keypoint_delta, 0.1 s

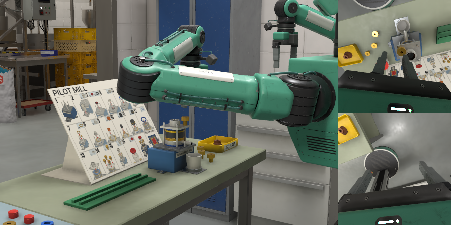R 440 136 1860, 1 100 0, 69 -1 72, 110. L 67 236 1526, 0 100 0, -84 0 -55, 36. Camera 440, 0 17 99, 100 0 0

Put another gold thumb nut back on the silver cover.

R500500500 L518509512518499483484499517
